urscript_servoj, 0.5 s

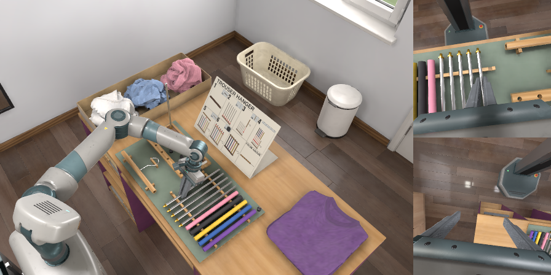R joints 30 109 -8 125 -63 99 -150, 332 -506 312, 0 0 -100, 0 100 0, 128. L joints 86 30 -99 89 104 -90 58, 566 156 30, -34 0 -94, 0 100 0, 8. Torso joints 655. Base. Camera 143 -552 1442, 39 49 -78, 79 -62 0
servoj([0.5314, 1.9073, -0.1415, 2.1730, -1.0928, 1.7277, -2.6148]) # right
rq_move(0) # right
servoj([1.5025, 0.5251, -1.7212, 1.5539, 1.8148, -1.5653, 1.0121]) # left
rq_move(238) # left
set_torso([0.655])
set_base([0.000, 0.000, 0.0000])

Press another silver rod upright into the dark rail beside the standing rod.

servoj([1.5915, 0.6658, -1.6927, 1.7257, 1.6711, -1.5142, 1.0520]) # left
rq_move(255) # left
set_base([0.000, 0.000, 0.0004])
